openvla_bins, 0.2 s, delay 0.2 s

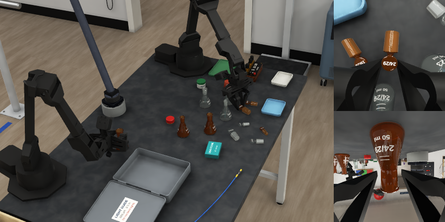R -175 83 1848, 38 -33 86, -92 -16 35, 44. L 301 -20 2027, 14 86 48, -74 41 -53, 25. Camera 1204, -7 -81 -58

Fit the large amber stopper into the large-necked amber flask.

128 128 128 128 128 128 168 128 128 128 128 128 128 60
